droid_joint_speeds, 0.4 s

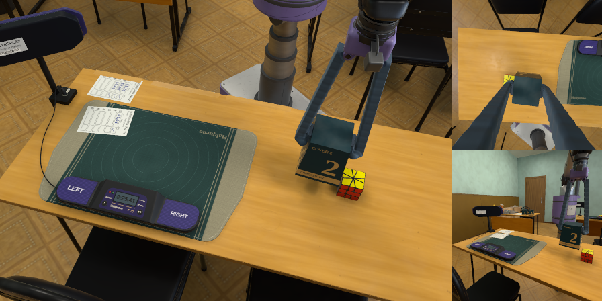R joints 38 52 87 -1 42 17, 652 -485 167, -2 0 -100, -81 -58 1, 94. Torso joints 299. Camera 947 -1011 846, -48 36 -80, 59 81 1

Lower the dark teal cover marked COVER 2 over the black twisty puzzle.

[-0.21, 0.10, -0.24, -0.01, 0.14, 0.20, 0.52, 0.000]
